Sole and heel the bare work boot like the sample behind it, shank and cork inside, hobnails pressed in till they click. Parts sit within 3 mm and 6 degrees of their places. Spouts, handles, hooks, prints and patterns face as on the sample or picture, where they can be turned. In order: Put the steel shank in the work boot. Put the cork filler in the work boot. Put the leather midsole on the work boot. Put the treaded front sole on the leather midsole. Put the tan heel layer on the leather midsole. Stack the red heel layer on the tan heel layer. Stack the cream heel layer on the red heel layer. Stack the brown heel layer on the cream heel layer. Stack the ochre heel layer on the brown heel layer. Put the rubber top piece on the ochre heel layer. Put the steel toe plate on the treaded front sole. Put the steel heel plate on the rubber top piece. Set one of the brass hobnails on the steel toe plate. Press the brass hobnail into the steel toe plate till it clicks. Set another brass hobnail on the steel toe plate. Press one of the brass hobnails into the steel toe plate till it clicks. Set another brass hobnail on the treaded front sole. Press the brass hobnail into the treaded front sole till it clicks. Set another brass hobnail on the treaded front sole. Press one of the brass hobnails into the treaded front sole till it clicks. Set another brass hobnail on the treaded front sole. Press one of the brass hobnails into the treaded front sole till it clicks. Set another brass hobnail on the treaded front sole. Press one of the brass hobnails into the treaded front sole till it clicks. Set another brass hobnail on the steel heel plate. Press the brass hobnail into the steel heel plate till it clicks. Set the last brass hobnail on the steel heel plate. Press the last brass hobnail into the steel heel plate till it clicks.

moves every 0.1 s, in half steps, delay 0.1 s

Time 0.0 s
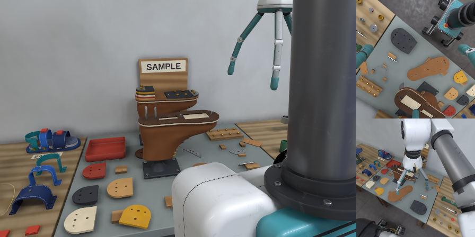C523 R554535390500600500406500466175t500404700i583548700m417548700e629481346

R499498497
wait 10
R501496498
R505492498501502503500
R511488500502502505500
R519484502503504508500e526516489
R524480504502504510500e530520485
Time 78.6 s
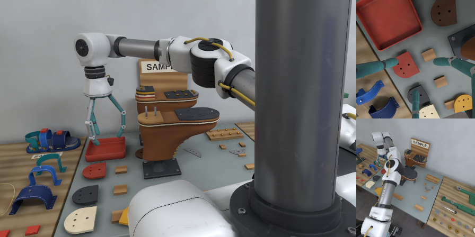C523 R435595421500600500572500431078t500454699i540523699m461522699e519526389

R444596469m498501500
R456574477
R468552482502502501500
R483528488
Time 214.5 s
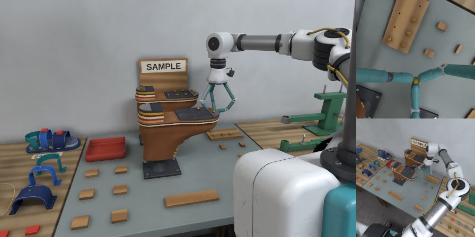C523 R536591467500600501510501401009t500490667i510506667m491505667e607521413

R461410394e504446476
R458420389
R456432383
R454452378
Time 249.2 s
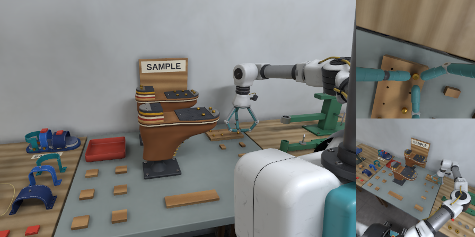C523 R569625489500600500497500400019t500484668i514508667m486508667e619541415

R499510497
R499504497
hold
hold
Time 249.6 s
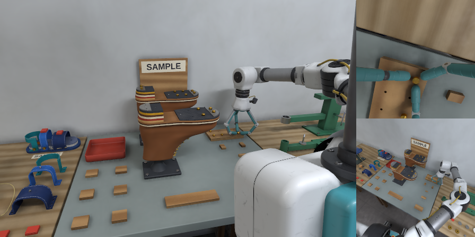C523 R569628489500600500497500400019t500484668i514508667m486508667e619542415

Rt500503500i498499500m502499500
Rt500505500i496498500m504497500
Rt500505500i496498500
Rt500505500i496498500m504498500
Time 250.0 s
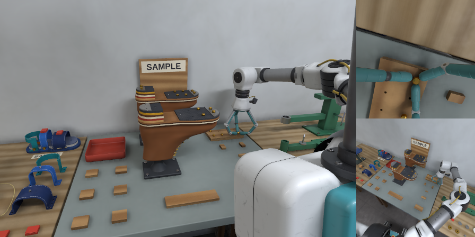C523 R569628489500600500497500400012t500488667i512506667m489506667e619542415

Rt500505500i496498500m504498500
Rt500501499i499499499m502499499
Ri497498498m503498498
Rt500501498
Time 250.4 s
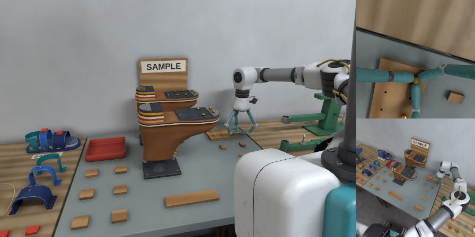C523 R569628489500600500497500400009t500490667i510506668m491506668e619542415

Ri497499498m502499498
hold
hold
R500490496
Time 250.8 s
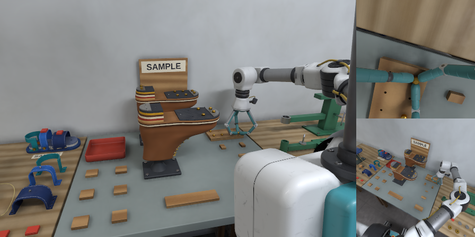C523 R569628489500600500497500400009t500490667i510506667m490505667e619542415

R500482496
R496470494
R491462492
R481452483
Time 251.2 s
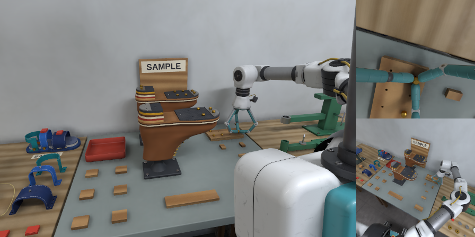C523 R569626489500600500497500400009t500490667i510506667m490505667e620541415

R468442473
R450428459e487462499
R434420446
R420412438
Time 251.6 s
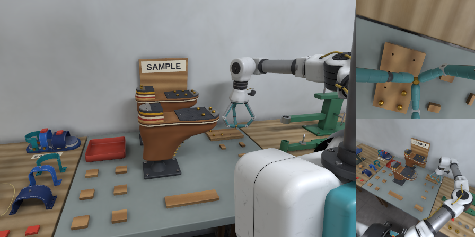C523 R563616484500600500497500400009t500490667i510506667m490505667e620537414

R414412431498500499500
R413412430
R410412427
R410412427
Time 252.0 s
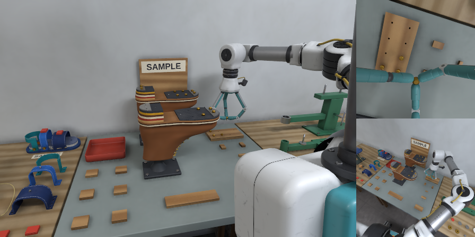C523 R549602473500600500497500400009t500490667i510506667m490505667e616528413

R410412427
R410414427e455454494
R410414427
R409418422
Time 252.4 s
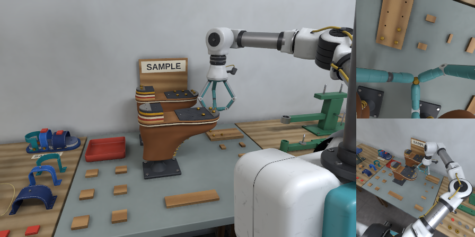C523 R534588461500600500497500400009t500490667i510506667m490505667e609520412

R408422419
R408434415
R413448413
R422470417
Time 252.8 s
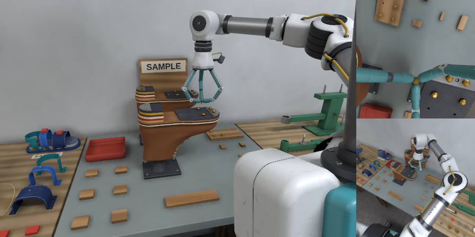C523 R519575448501600500497500400009t500490667i510506667m490505667e600513410

R436490427
R457508449
R473516467
R487514484499500502500
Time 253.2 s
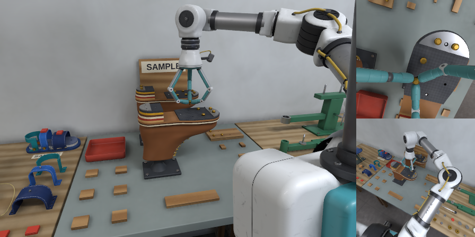C523 R509574437501600500497500400009t500490667i510506667m490505667e593510409

Re500500500
hold
hold
hold
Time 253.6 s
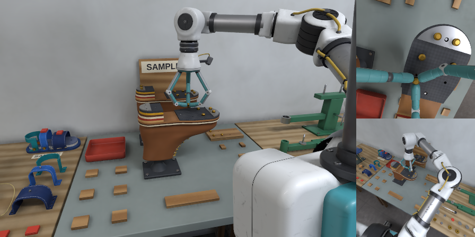C523 R508576436500600500497500400009t500490667i510506667m490505667e593510409

R499498497
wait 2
R499502497
R499508497
R499512497503500499500
R499512497
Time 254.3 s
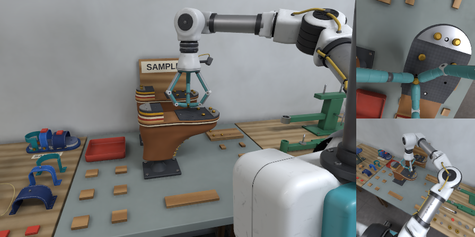C523 R507576436500600500497500400009t500490667i510506667m490505667e593510409

R499510497
R500508496
R499506497
R499504497
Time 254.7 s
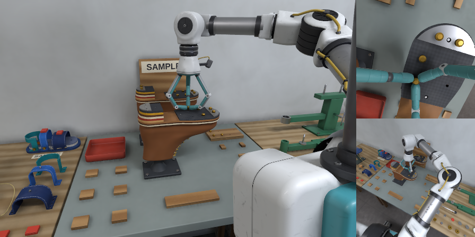C523 R508578436500600501497501400009t500490667i510506667m490505667e593510410

R497502497t500501500i498498499
hold
hold
hold
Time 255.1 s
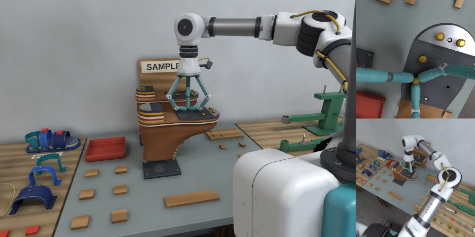C523 R508579436500600501497501400009t500490667i510505667m491505667e593510410

Ri498499499m502499499
Rt500501500i499500500m501500500
Rt500499500i501500500m499500500
Rt500498500i501501500m499501500
Rt500498500i502501500m498501500
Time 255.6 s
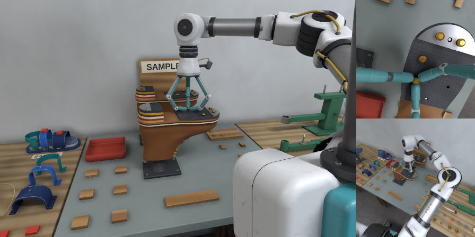C523 R507579436500600501497501400010t500489667i511505667m490506667e593511410

Rt500497500i502501500m498501500
Rm498501500
Rt500498500i501501500
R499496497m499501500
R499488497
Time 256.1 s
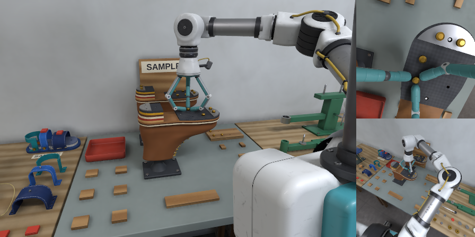C523 R507579436500600501497501400017t500485668i513507667m487507667e593511410

R499480497t500503500i497499500m502499500
R499480497t500505500i496498500m504498500
Rt500505500i496498500m504498500
Rt500505500i496498500m504498500
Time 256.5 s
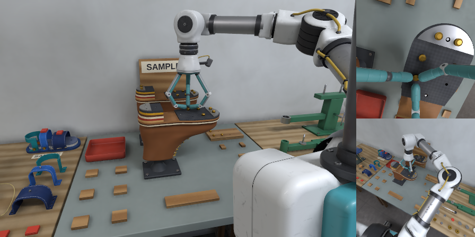C523 R507577436500600501497501400010t500489668i510506667m490506667e593510409

Rt500505500i496498500m504498500
Rt500505500i496498500m504498500
Rt500505500i496497500m504497500
Ri496497500m504497500
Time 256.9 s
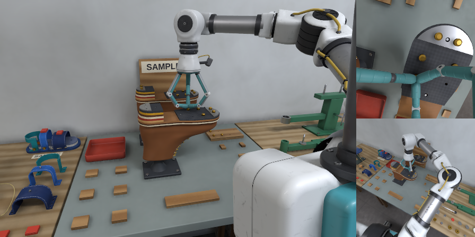C523 R507577436500600501497501400000t500495668i506504668m494504668e593510409

Rt500503498i497498498m503498498
R499510497t500504497i496497497m504497497
R499522497
R499532497
R499538497t500505497i494496497m506496497
R499538497
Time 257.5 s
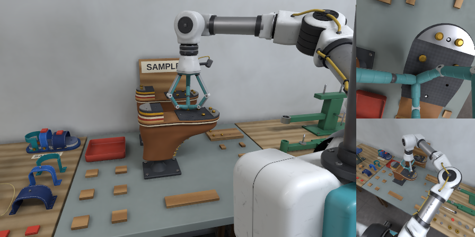C523 R507578436500600501497501400000t500495667i505503667m495503667e593510410

hold
Rt500506500i494497499
hold
R499534497499498497500
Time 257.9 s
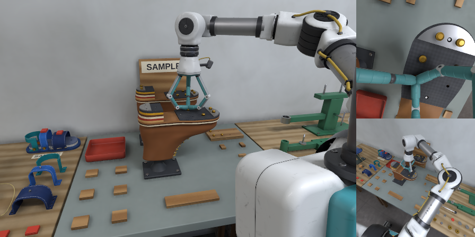C523 R507579436499600501497501400000t500495665i506503665m494503665e593511410

hold
hold
hold
R500518496
R499504497
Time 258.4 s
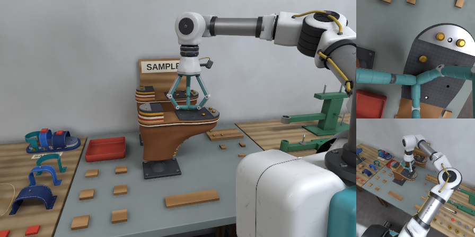C523 R507579436499600501497501400000t500495665i506503665m494503665e593511410

R504488502
R507476509t500505499
R518474529t500500499i497498499m502498499
R531478550t500493499i504502499m496502499
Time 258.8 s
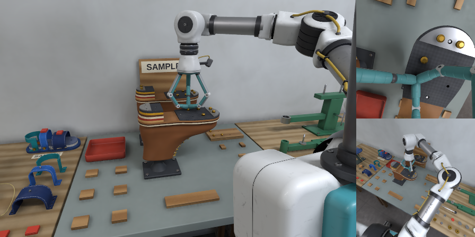C523 R508577437500600500497500400000t500496667i506503667m495504667e593511410

R545502572t500489500i508505500m492504500
R557526585t500490501i508505501m492505501
R564550590t500495501m495503501
R565564587500498500500
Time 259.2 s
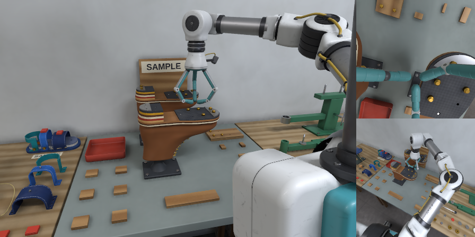C523 R516578450500600500497500400018t500484668i513508668m487508668e596512411

R562574583
R561580581
R557584581503498499500
R553588579503496499500
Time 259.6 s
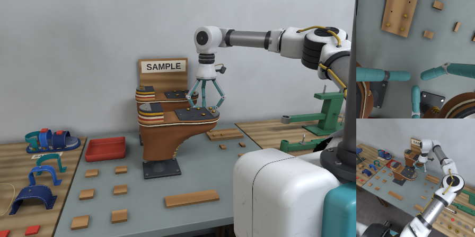C523 R526590464500600500498500400019t500484668i514508668m486508668e600520414

R547588579
R543590582500496500500
R536588583
R529588584502500501500
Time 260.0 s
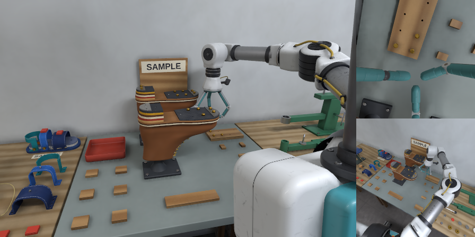C523 R535605478500600500501500400019t500484668i514508668m486508668e600530416

R515580576503504499500
R505570565503506499500
R497556542503506499500
R494542524
